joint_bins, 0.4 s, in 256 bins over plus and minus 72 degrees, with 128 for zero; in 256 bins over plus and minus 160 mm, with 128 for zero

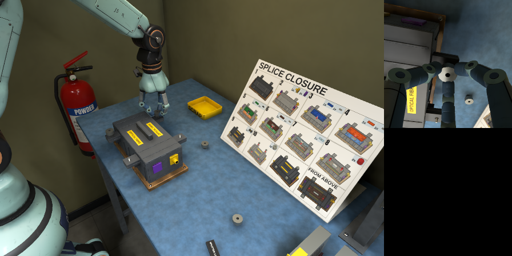R joints -8 16 107 -2 49 29, 440 65 113, -1 0 -100, 94 -34 -1, 19, tips 0 -18 147, 14 10 146, -15 9 146. Torso joints 259. Base. Camera 121 -600 581, 46 66 -60, 81 -59 -2

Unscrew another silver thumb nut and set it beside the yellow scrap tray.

128 128 129 128 127 42 8 128 128 128 128 128 128 128 128 128 128 128 128 128
